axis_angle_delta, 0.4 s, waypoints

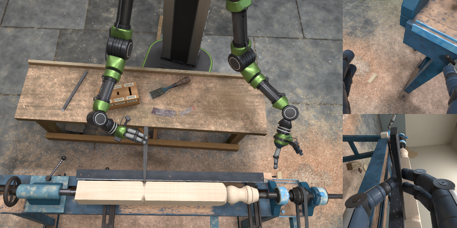R 673 6 208, 7 100 0, 0 0 100, 0, tips 0 -8 145, 12 9 146, -12 9 145. L 540 693 133, 54 54 -64, 71 -71 0, 126, tips 0 75 145, 12 -74 147, -12 -74 147. Base. Camera 1000 168 1422, -38 -6 -92, -27 96 5

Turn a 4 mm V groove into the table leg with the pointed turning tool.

right position: 0.3 0.1 0.0; rotation: 0.26 0.12 -0.96 0.3; thumb: 0.0 2.5 -1.4; index: 0.0 -2.0 -1.0; middle: 0.0 -2.2 -1.2
left position: 0.0 0.0 0.0; thumb: 0.0 0.0 0.1; index: 0.0 0.1 0.1; middle: 0.0 0.0 0.0
base: 0.0 0.0 0.0
